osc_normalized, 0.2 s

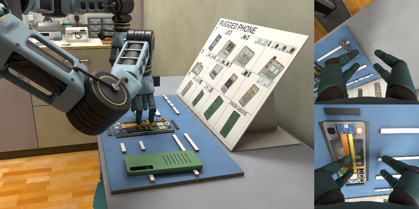R 422 42 34, 3 8 -100, 0 100 8, 62, tips 19 -39 122, 19 39 123, -19 40 123, -19 -39 122. L 402 295 116, 0 0 -100, 50 87 0, 34, tips 19 25 131, 19 -25 131, -19 -25 131, -19 25 131. Base. Camera 264 -749 384, 23 90 -36, 97 -24 2

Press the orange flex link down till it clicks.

[0.001, -0.002, -0.008, 0.000, 0.000, 0.000, -0.12, 0.000, 0.000, 0.000, 0.000, 0.000, 0.000, 0.000, 0.000, 0.000, 0.000, 0.000, 0.000, 0.000, 0.000, 0.000, 0.000, 0.000, 0.000, 0.38, 0.000, 0.000, 0.000, 0.000, 0.000, 0.000, 0.000, 0.000, 0.000, 0.000, 0.000, 0.000, 0.000, 0.000, 0.000]
